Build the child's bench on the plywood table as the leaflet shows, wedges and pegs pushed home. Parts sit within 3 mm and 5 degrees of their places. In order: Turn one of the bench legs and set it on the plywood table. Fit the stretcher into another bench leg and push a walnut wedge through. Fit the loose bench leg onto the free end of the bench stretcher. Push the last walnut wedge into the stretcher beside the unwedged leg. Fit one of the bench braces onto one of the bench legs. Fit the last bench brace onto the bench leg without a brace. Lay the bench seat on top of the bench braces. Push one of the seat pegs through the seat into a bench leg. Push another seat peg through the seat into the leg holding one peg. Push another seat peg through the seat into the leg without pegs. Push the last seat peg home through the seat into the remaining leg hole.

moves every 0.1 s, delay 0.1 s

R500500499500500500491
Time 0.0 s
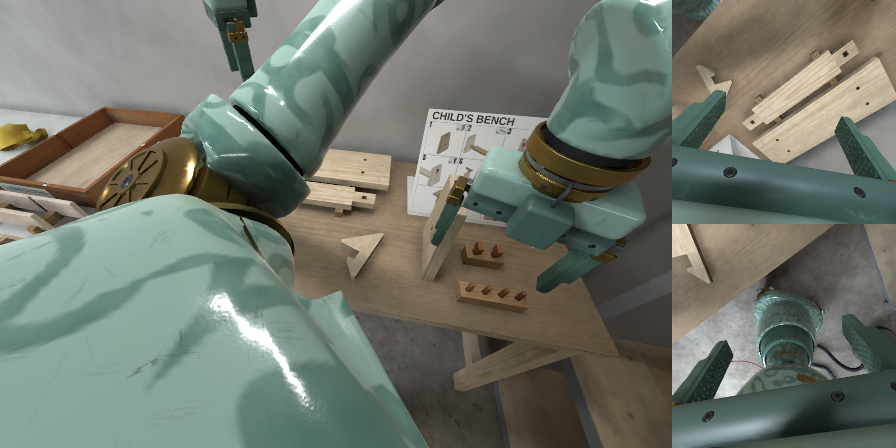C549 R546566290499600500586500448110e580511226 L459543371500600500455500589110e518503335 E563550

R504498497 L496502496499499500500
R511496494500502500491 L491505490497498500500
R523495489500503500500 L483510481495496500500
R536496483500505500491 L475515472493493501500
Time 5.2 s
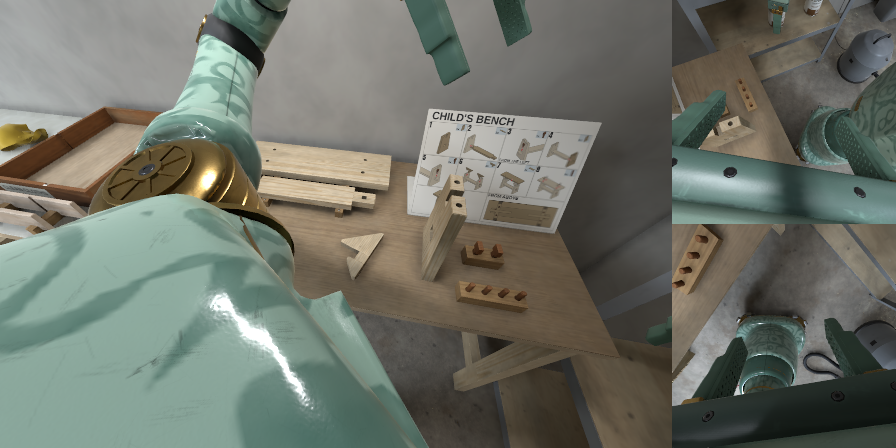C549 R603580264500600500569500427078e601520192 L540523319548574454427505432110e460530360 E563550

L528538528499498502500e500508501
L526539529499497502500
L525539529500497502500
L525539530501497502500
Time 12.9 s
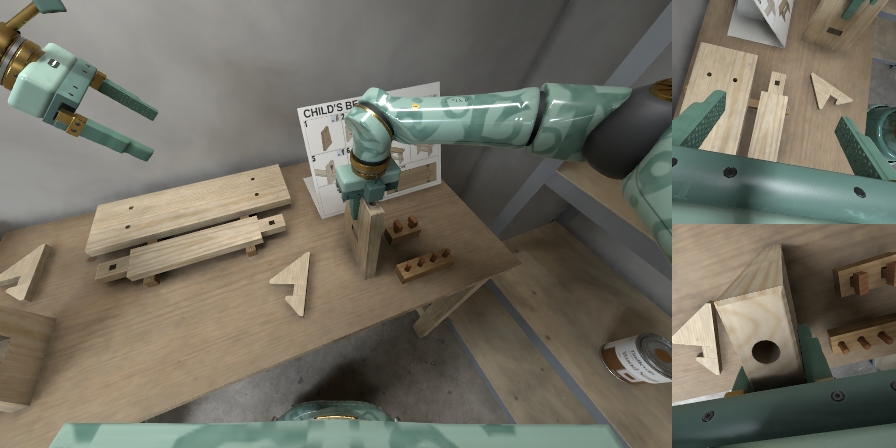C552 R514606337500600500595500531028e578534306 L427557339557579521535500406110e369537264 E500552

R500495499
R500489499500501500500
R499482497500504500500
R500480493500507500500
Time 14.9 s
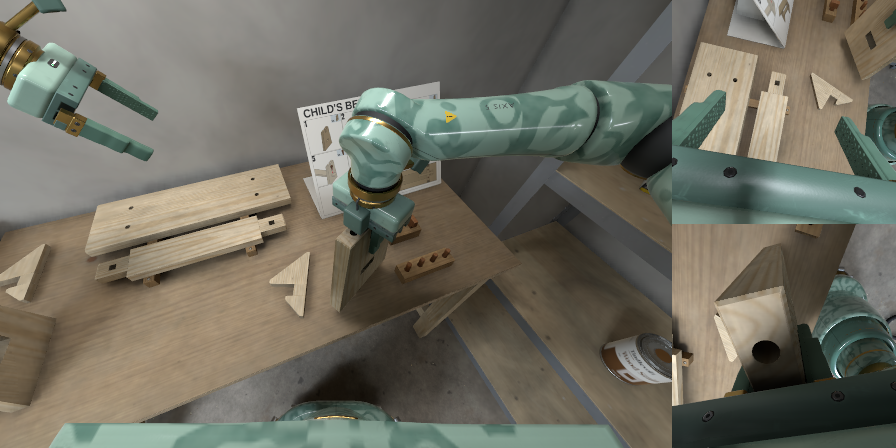C552 R512594309501600501572500431028e584534304 L427557339557579521535500406110e369537263 E500552

R500506492500512500500
R500504495500508500500
R500501497
hold
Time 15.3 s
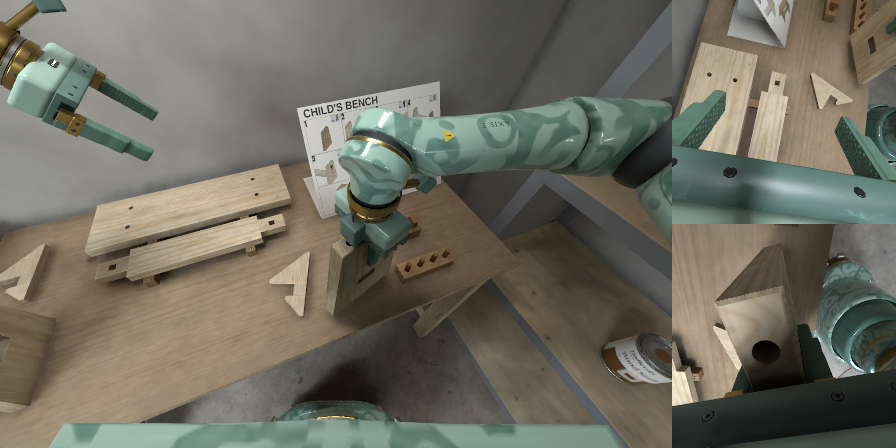C552 R512597306501600501563500422028e584536304 L427557339557579521535500406110e369537263 E500552

hold
R500502500
R500505500
R500510499
R500513499
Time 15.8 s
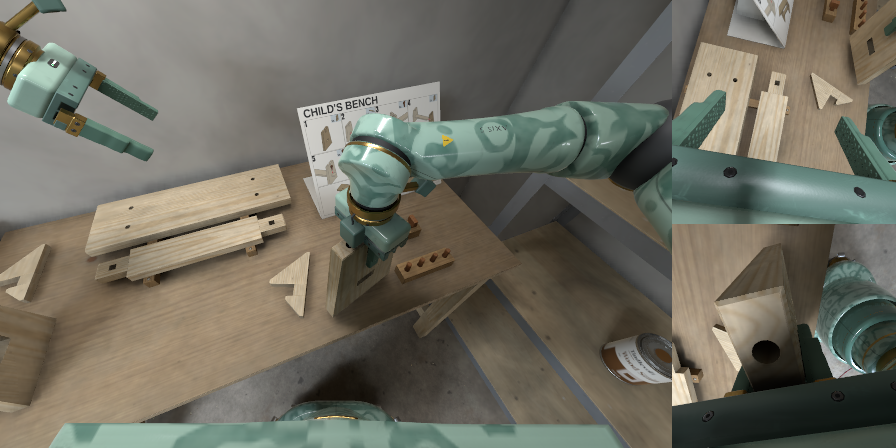C552 R512599306501600501563500422028e584538304 L427557339557579521535500406110e369537263 E500552

R500513500500501501500
R500511500
R500508499500500500500
R500505499e499507500
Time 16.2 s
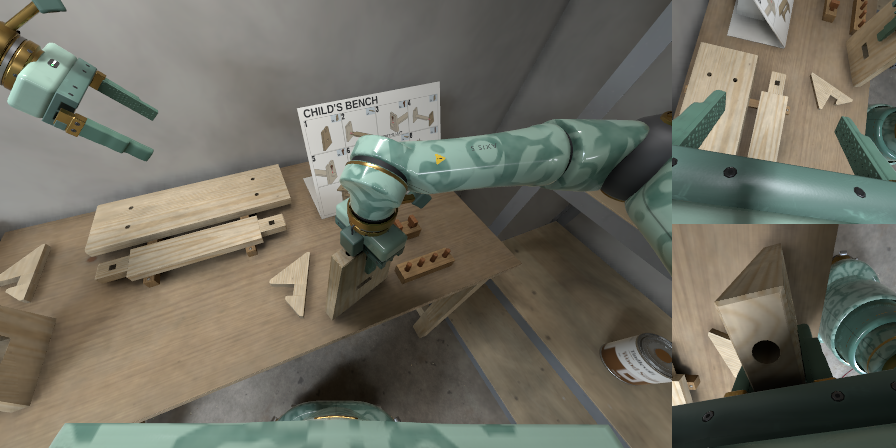C552 R512605306500600500562500422028e584542304 L427557339557579521535500406110e369537263 E500552

R500503499
R500504499
hold
hold
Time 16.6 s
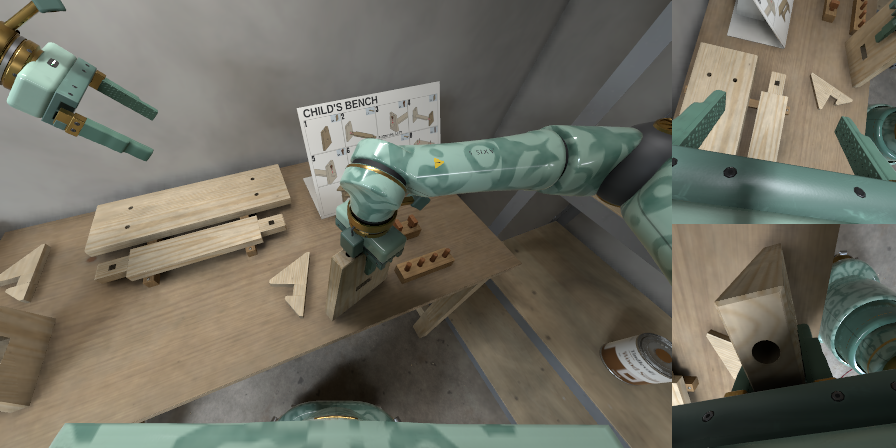C552 R512606306500600500562500422028e584543304 L427556339557579521535500406110e369537264 E500552

R500504499501500499533 L508500500
R500503499 L519501501
R500501499 L533504503
R500497499 L544508503
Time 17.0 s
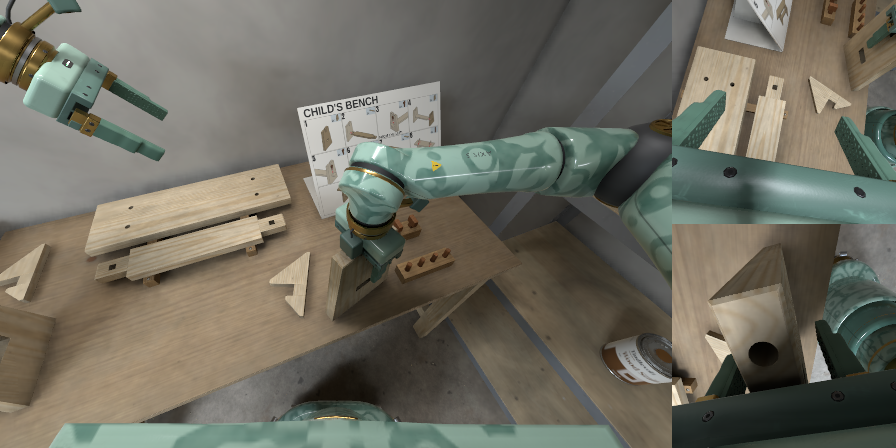C552 R512606306501600500562500422061e584543304 L435557340557579521535500406110e372538267 E500552

R501492499 L551513503
R500485499 L553516504
R500474499 L553518504
R500465499 L552519504
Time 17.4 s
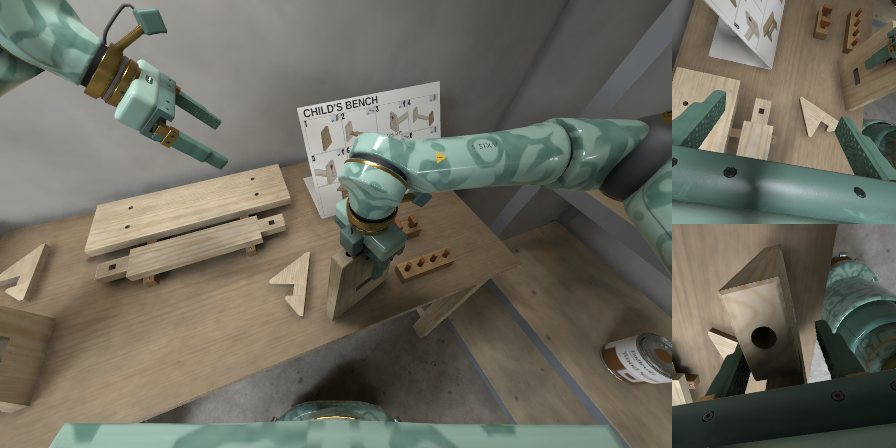C552 R512600306501600501562500422061e584539304 L457564341557579521535500406110e379541278 E500552

R501460499 L552520504501499499500
R502460499 L551521504
R510462501 L551522504
R521468504499500500500 L550522504
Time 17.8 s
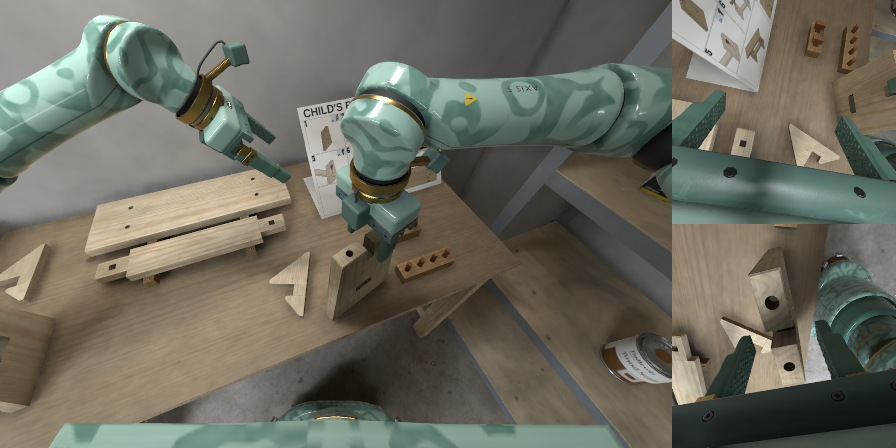C552 R514583306501600501562500422061e586528303 L480574343558579522535500406110e391547290 E500552

R536475507 L551523504
R547483509 L550524504500499500500
R553488511500500500500 L550525504
R554491511 L549526504
